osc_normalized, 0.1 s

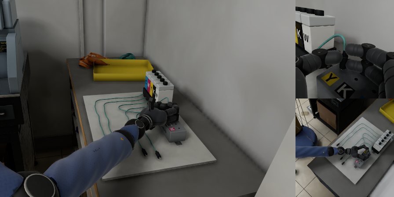R 1036 223 94, 76 64 -5, 65 -76 5, 4, tips 0 -16 158, 15 9 160, -15 13 160. Base. Camera 599 -710 620, 31 85 -44, 95 -31 7

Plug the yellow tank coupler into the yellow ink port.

[0.001, 0.000, -0.015, 0.000, 0.000, 0.000, 1.00, 0.000, 0.000, 0.000, 0.000, 0.000, 0.000, 0.000, 0.000, 0.000, 0.000, 0.000, 0.000]
